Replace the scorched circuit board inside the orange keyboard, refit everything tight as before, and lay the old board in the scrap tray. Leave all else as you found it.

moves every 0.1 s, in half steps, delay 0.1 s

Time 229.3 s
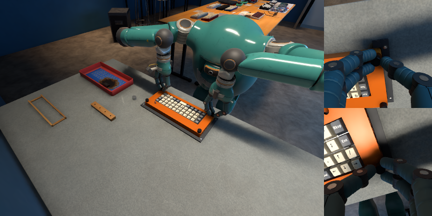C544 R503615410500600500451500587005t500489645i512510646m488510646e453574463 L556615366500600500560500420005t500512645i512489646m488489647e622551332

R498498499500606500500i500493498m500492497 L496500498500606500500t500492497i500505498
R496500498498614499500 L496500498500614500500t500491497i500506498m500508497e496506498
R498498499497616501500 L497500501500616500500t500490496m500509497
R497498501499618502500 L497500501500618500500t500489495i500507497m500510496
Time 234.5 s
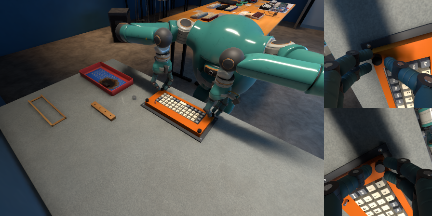C544 R502614410500600500580500561016t500483646i512516646m488516647e453570464 L555615366500600500429500429016t500517645i512485646m488484647e621554331

R504500497502384501500 L503500499500384500500e503488504
R503500499502386501500 L503500499498386499500
R503500499500386500500e499492502 L503500499498386499500
R503502499501384498500e497484505 L502500501500384500500
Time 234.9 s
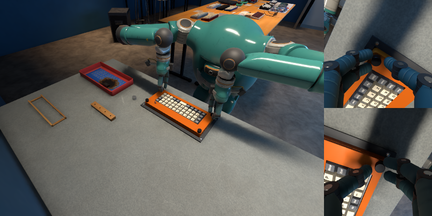C544 R503614409500600500504500600016t500483646i512516646m488516647e453571463 L556615365500600499509499400016t500517645i512485646m488484647e622552332

R502502501503384499500 L504502502500384500500e505486503
R502502501502410501500 L502504501500410500500
R500502500500458500500 L500502500500458500500
R500502500500488500500
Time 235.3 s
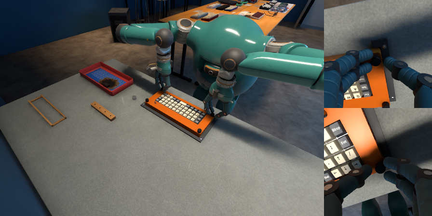C544 R503614409500600500445500583016t500483646i512516646m488516647e453571463 L556615366500600500566500425016t500517645i512485646m488484647e622550332

hold
hold
Rt500505500i500496500m500495500 Lt500495500i500504500m500505500
hold
Rt500505500i500496500m500495500 Lm500506500
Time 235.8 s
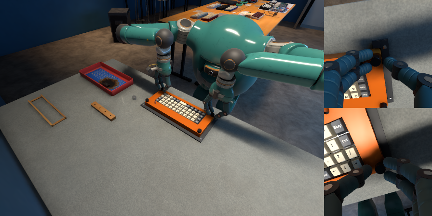C544 R503614409500600500444500583015t500484646i512515646m488515647e453571463 L556615366500600500566500425015t500517645i512485646m488484647e622550332

Rt500505500i500496500m500499500 Lt500495500i500504500m500501499
Rt500501500i500499500m500499500 Lt500500501i500504500m500500499
Rt500505498i500497499m500496498 Lt500499500i500499500m500502499
Rt500508496i500494497m500492497 Lt500496498i500502499m500507499
Rm500493497 Lt500492496i500505498m500509498
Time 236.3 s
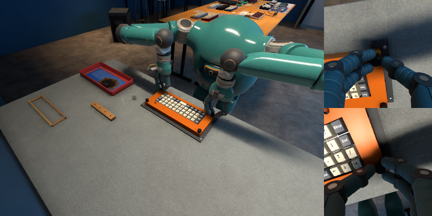C544 R503614409500600500444500583007t500488646i512512646m488512647e453571463 L556615366500600500566500425008t500512646i512488647m488487647e622550332

R500500500498526499500i500494498m500493498 L500500500500526500500
R498500499498574499500 L498500499500572500500i500506498m500508497
R498500499500606500500 L498500499500604500500t500493497i500505498
R497500501500616500500e500486504 L498500499500616500500e498504499
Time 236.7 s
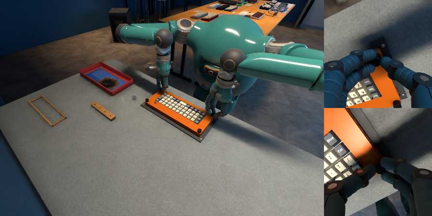C544 R503615409500600500488500599006t500489645i512512646m488511647e453570464 L556615365500600500525500403005t500512645i512490646m488489647e622552332

R497500501499618502500 L497500501500618500500t500491496
R497500501499618502500 L497498501500616500500t500490496i500505498m500508497
R497500501498616499500t500509496i500494498m500493497 L497500501502616501500i500506498m500509497
R499500502498616499500t500510496i500493498m500492497e498486508 L498500504500618500500t500489496e496506498
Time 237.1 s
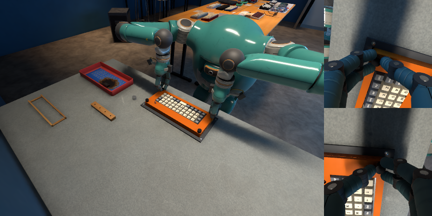C544 R502615410500600500570500572006t500489645i512511646m488511647e453568465 L555615365500600500440500420005t500511645i512490646m488489647e621554331

R498500504500616500500i500492497 L498498504500616500500
R499500502500618500500i500494497 L498500504500616500500t500489495
R501500503499618502500t500508497i500495498m500493498 L500500504500618500500
R501500503497618501500t500509496i500494498m500493497e500486504 L500500504500618500500e499506497
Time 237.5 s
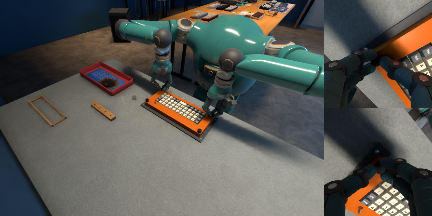C544 R502615410500600500600500491005t500489645i512511646m488511646e453566466 L555615366500600500400500495004t500511645i512490646m488489647e620556331

R501500503498616499500t500511495i500493497m500492497 L502500505500616500500
R501500503498618499500 L503500504500616500500
R502500501500618500500e502486501 L503500504501616498500e502510496
R504500502500616500500 L505500503500616500500
